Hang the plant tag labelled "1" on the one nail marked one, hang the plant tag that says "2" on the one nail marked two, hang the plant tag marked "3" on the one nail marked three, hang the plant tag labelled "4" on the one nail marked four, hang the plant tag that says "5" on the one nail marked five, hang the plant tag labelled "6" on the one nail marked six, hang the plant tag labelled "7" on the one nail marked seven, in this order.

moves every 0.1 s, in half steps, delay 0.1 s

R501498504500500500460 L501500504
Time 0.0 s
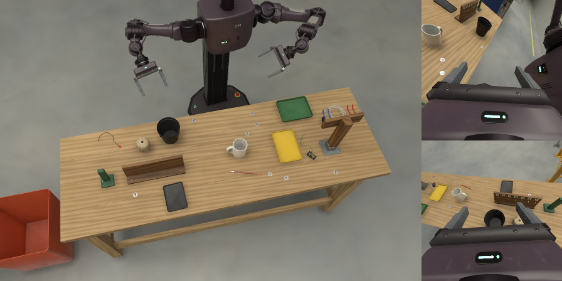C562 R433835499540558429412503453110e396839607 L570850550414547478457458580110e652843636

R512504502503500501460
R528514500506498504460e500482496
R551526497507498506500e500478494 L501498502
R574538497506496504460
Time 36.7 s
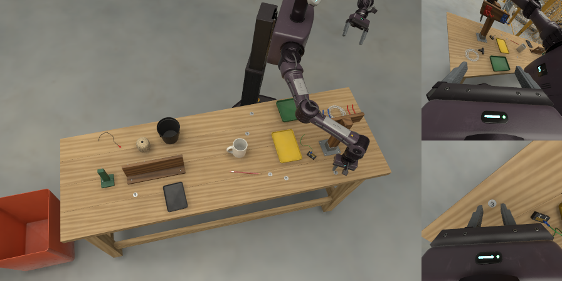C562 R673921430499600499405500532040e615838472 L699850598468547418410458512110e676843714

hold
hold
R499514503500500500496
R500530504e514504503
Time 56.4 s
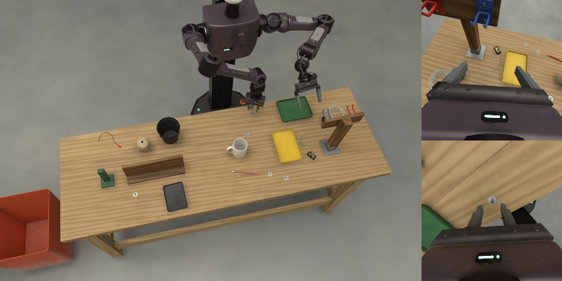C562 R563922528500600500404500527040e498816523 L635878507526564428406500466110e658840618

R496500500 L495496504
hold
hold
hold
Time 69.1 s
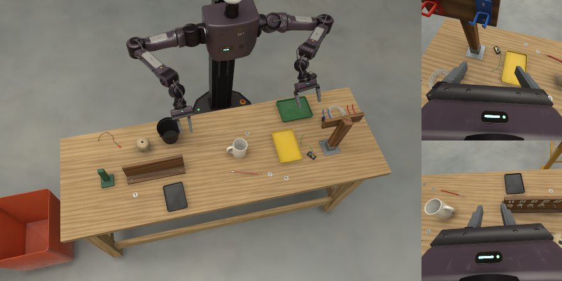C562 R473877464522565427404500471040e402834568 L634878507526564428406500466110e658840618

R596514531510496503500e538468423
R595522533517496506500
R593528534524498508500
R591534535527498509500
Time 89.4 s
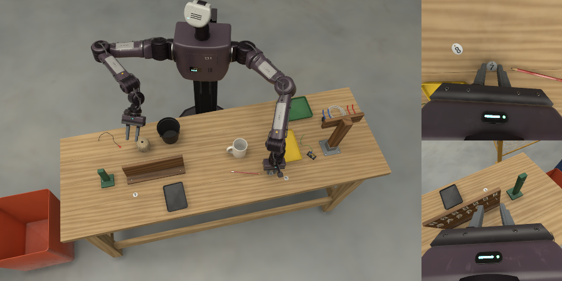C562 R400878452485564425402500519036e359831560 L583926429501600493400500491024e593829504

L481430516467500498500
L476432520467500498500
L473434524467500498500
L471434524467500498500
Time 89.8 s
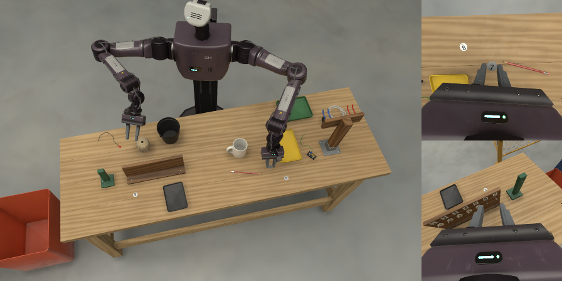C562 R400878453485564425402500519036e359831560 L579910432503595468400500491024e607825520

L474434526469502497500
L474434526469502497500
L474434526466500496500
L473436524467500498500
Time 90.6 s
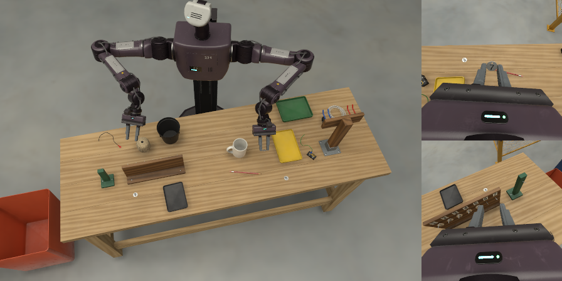C562 R400878453485564425402500519036e359831560 L568883442506570429400500491024e618830544

L490478508491500499500
L496490506
hold
hold
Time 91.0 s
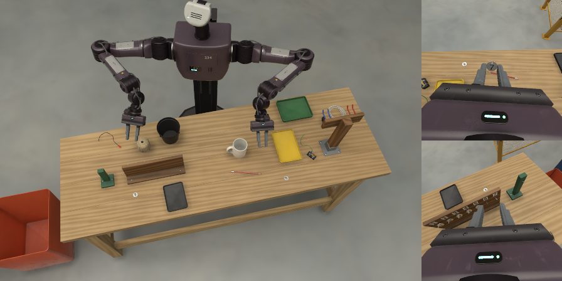C562 R400878453485564425402500519036e359831560 L566878444507564423400500491024e619831546

hold
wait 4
B500497501
B501490506
L499498503 B503479512
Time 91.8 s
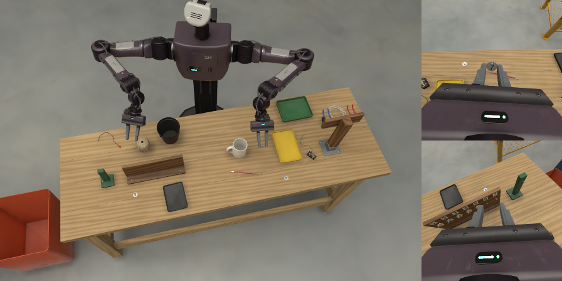C562 R400878453485564425402500519036e358831560 L566878444507564424400500491024e619831546

B505467518
B506458523
B507450528
B508445531
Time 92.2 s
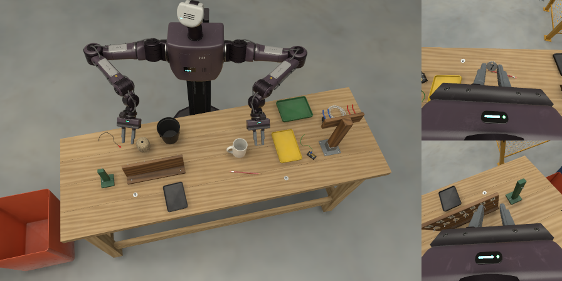C562 R392878446490564424401500513036e341831549 L559878447512564424401500485024e602831553

B509442533
B509440534
B509441534
B508444532
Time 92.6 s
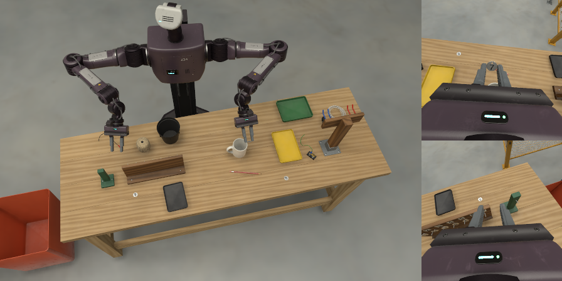C562 R382878435497564424400500504036e325831535 L548878452518564425403500476024e584831561

B507449529
B506456525
B505464520
B504474514
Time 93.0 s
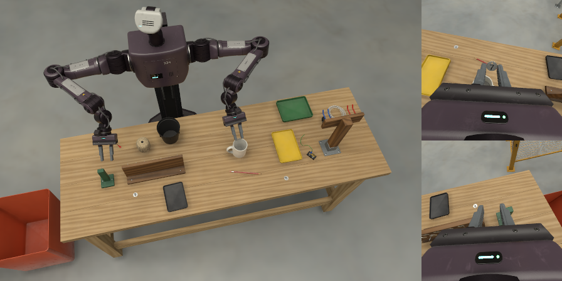C562 R372879423504564424400500495036e307831518 L535878455525564427405501468024e563831567

B502485508
R506496504498500501500
hold
hold
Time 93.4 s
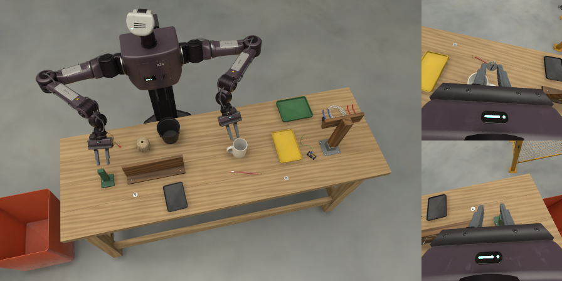C562 R369878419506564423400500492036e301831511 L532878455527564428406501465024e556831569

hold
R494502500
hold
hold
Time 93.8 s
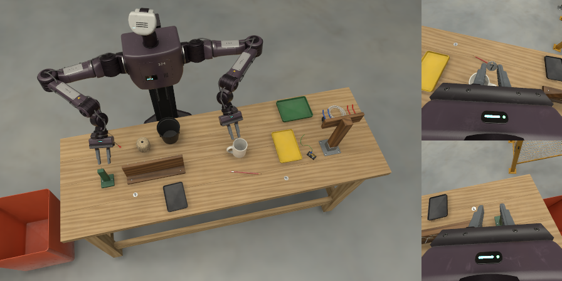C562 R370878420506564423400500492036e301831512 L533878456527564428406500465024e556831568

hold
hold
R511506496504498500504
R522514485513496501500
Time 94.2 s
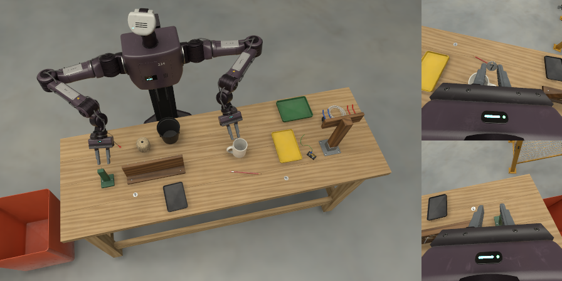C562 R369878420506564423400500492036e301831512 L532878456527564428406500465024e556831568

R535524473522492502500
R546532469527490502500
R550538469529490503500
R548542470532490505500
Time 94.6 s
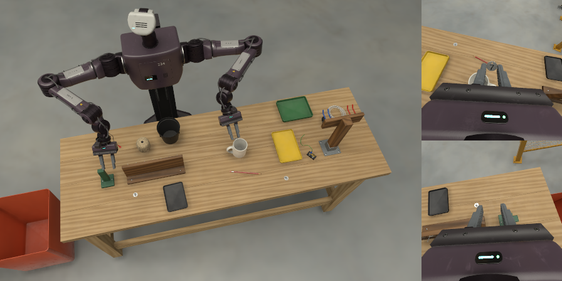C562 R377884414509575434401500487040e308827500 L532878456527564428406500465024e556831568

R543548472533488506500
R540552476531488507500
R539556478531488507500
R535558480531488507500e583498439
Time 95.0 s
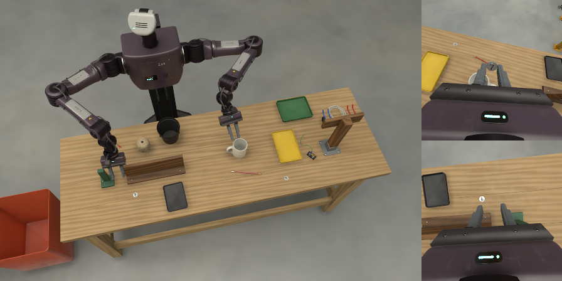C562 R387895407510589455402500478040e322823483 L532878456527564428406500465024e556831568

R531560481531488507500e591504442
R528560483530490510500e594512450
R525560486528490511500
R525556486527490509500
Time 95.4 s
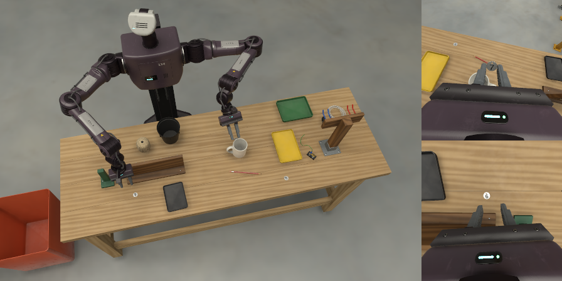C562 R394908403507597479405500470040e341824471 L532878456527564428406500465024e556831568

R519546488523492508500
R514536492517494506500
R509526494512494504500
R506516498506496504500
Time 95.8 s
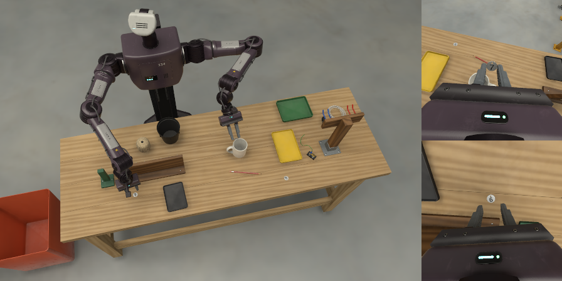C562 R399919399501600497407500464040e363830465 L533878456527564428406500465024e556831568

R502506499
R499500503500500500500
hold
hold
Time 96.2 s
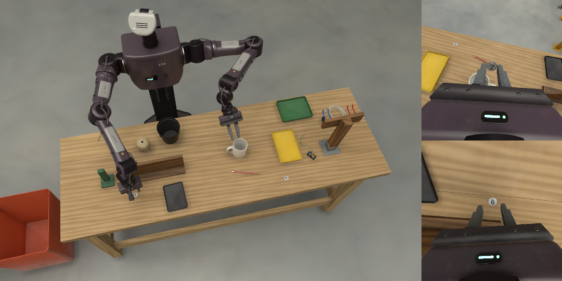C562 R400922399500600500408500462040e370832464 L533878456527564428406500465024e556831569

hold
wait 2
R495500504
hold
hold
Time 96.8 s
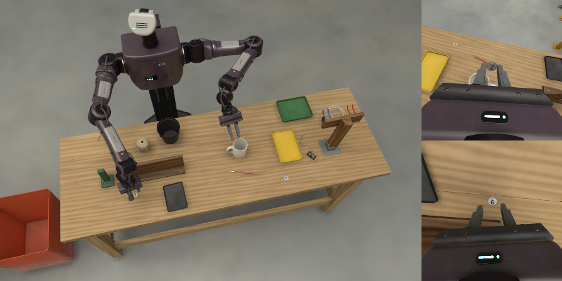C562 R400922399500600500408500462040e370832464 L533878456527564428406500465024e556831569

hold
R496514506500500500496
R495530504
R495540504
R495542504
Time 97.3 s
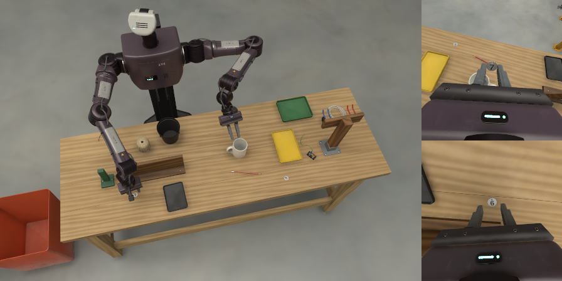C562 R400925399500600500408500462040e370834464 L533878456527564428406500465024e556831569

R497532503500498500497
R498520505
R497508503
hold
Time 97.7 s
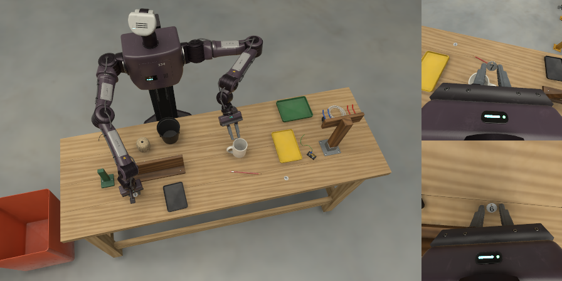C562 R400932399500600501408500461033e372838464 L533878456527564428406500465024e556831569

hold
R497504503500500500496
hold
R498504505500500500496
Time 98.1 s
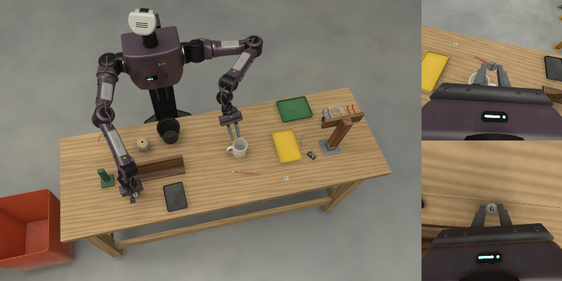C562 R399932399500600500408500461029e372839464 L533878456527564428406500465024e556831568

hold
R496504506500500500496
hold
R495504504500500500496
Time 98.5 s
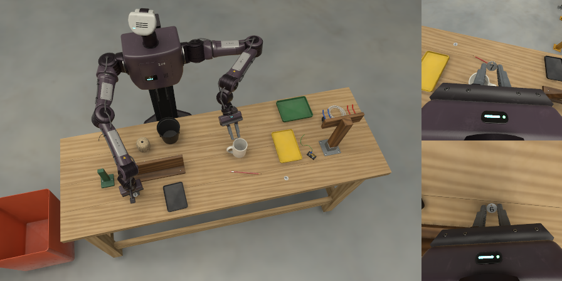C562 R400932399500600500408500461024e372838464 L533878456527564428406500465024e556831568

hold
hold
R497484503497502499500
R499462503492502497500
R505440502484502493500
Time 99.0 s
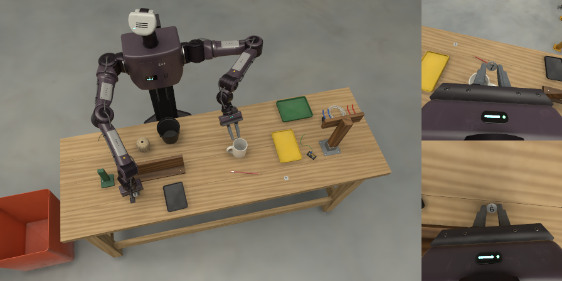C562 R400931399500600499408500462024e370838464 L533878456527564428406500465024e556831568

R514428507477502490500
R527422513471502488500
R538424515469504486500
R545428517469504486500
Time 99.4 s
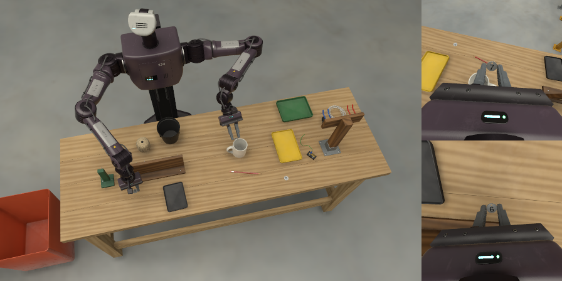C562 R403917400507598483407500463024e352829467 L532878456527564428406500465024e556831569

R548430518469504486500
R548430518470502488500e473480513
R544430519470502488500e479476513
R546428518469504486500
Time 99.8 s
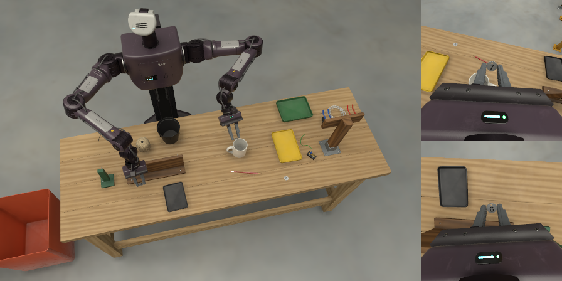C562 R414901403515590460406500466024e342824471 L532878456527564428406500465024e556831568

R544430519470504488500
R543430517470504490500
R539436517470502490500
R534446515476502492500
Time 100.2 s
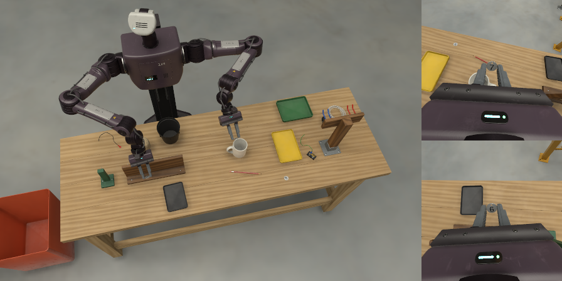C562 R424885407521577439405500469024e339820473 L532878456527564428406500465024e556831568

R527456513481502495500
R517468510488502496500
R511478506492500497500
R504488505
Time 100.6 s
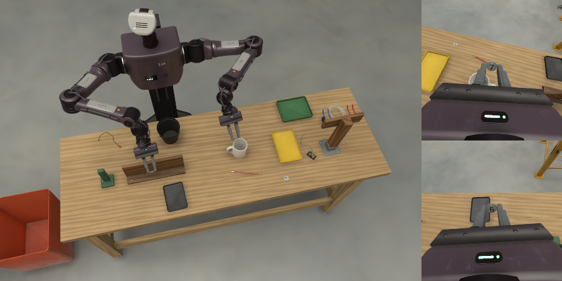C562 R430876409523566428405500470024e341818472 L533878456527564428406500465024e556831568

hold
hold
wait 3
R498500501
hold
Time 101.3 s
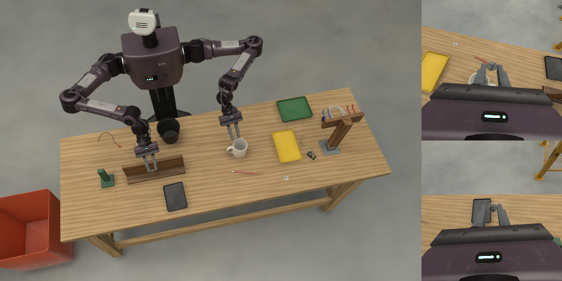C562 R431875410523565427405500470024e341817472 L533878456527564428406500465024e556831568

hold
R498498501
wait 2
B498498500
B494490500
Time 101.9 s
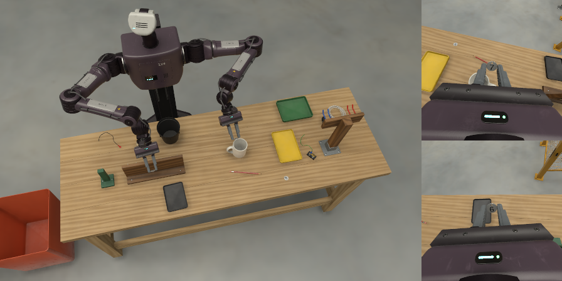C562 R431875409523565427405500469024e341818472 L533878456527564428406500465024e556831568

B487479500
B481468500
B475460499
B471453499
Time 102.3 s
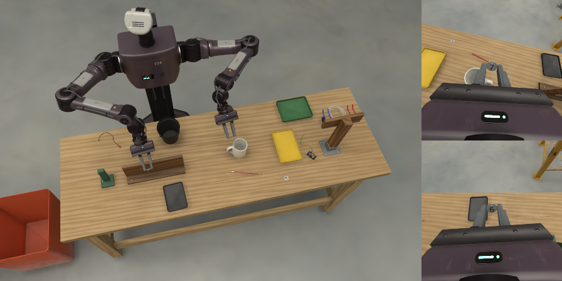C562 R423875412523565427405500470024e332818476 L524879459527564428406500465024e547831571

B468449500
B467447500
B467448500
B469451500
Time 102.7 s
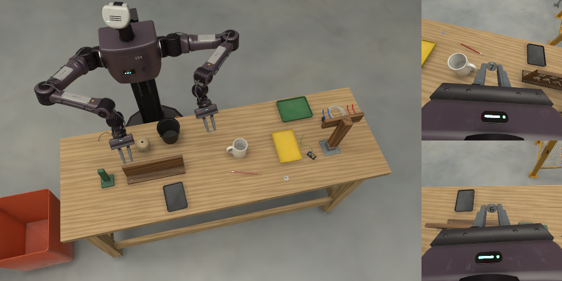C562 R397874421523564427405500470024e307818484 L499878467527564428406500465024e522831580

B473456500
B477463500
B483472500
B489483500
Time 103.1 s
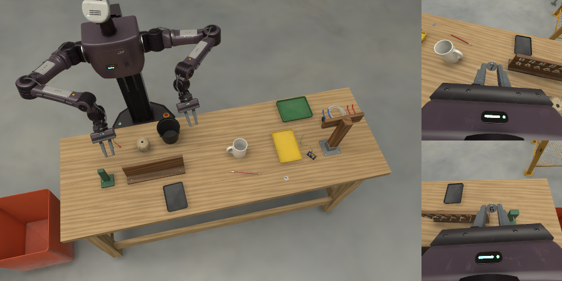C562 R375874429524564427405501470024e286818492 L476878475527564428406501465024e500831588

B495493500
hold
hold
hold
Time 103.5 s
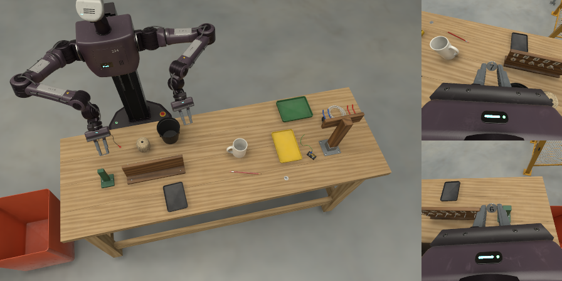C562 R371875431523565427405500470024e281818494 L472879477527564428406500465024e495831590

hold
hold
hold
hold
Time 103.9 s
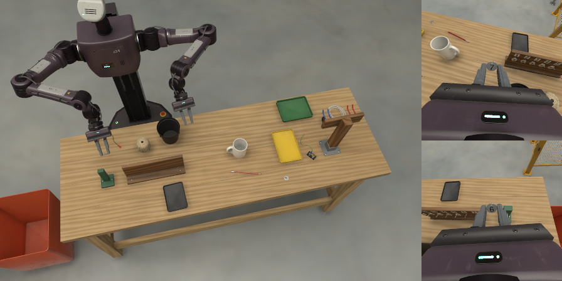C562 R370875431523565427405500470024e281818494 L472878477527564428406500465024e495831590

hold
hold
R511510511
R523526521500502500500
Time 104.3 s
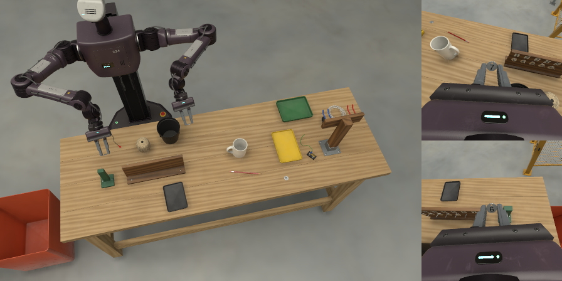C562 R370875431523565427405500470024e281818494 L472878477527564428406500465024e495831590

R542544531500504500500
R556558538498506501500
R563564544498506501500
R565566545498506501500
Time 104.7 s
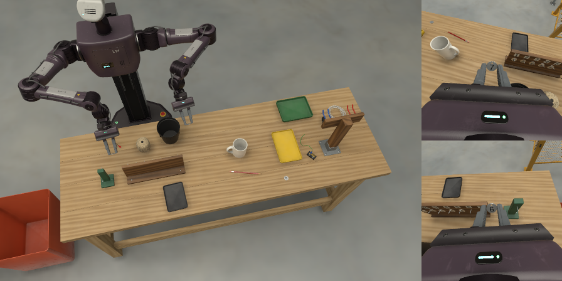C562 R379884437521564427404500472024e291821490 L472878477527564428406500465024e495831590

R563564544495506498500
R560562539490506497500
R550556517486504497500e577534500
R538548492483504494500
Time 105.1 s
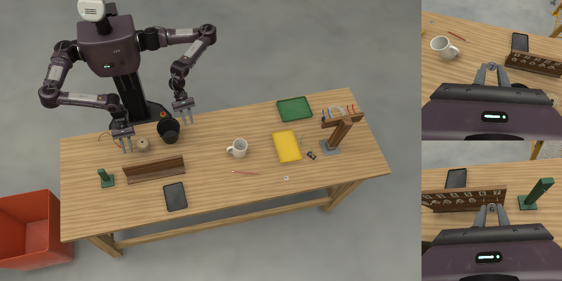C562 R394899445518561423403500477024e311829486 L472878477527564428406500465024e495831590

R523534476485502495500
R509522473490500497500
R503514475495500498500
R501510480
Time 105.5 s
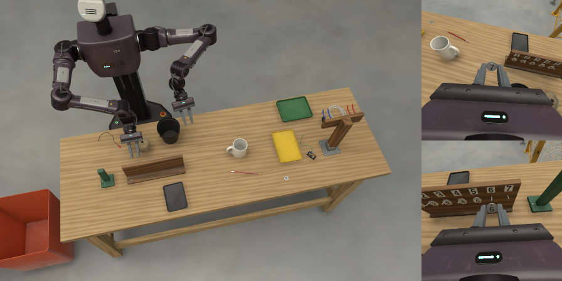C562 R400907440518552417402500479024e320833486 L472878477527564428406500465024e495831589

R501504491
hold
hold
hold
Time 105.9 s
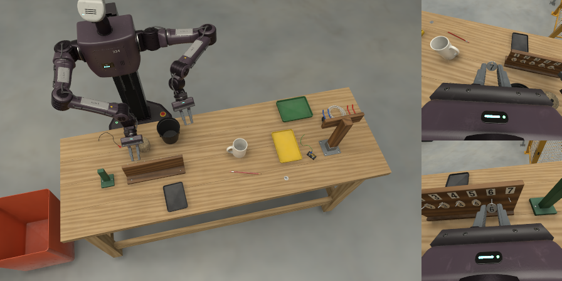C562 R401909438518552416402500479024e321833486 L472878477527564428406500465024e495831590

R496500500
R495500498
R497500497
R499500496
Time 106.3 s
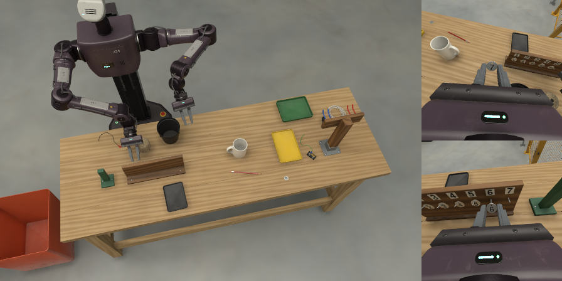C562 R401909438518552416402500479024e320833486 L472878477527564428406500465024e495831590

R500502496
R500502496
R500502494
R500502494
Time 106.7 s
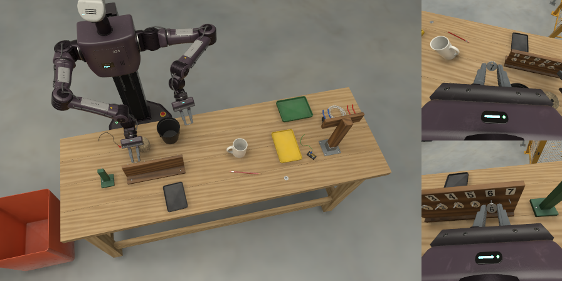C562 R401910436518552416402500479024e321833486 L472878477527564428406500465024e495831590

hold
hold
hold
R497500497
R499502492
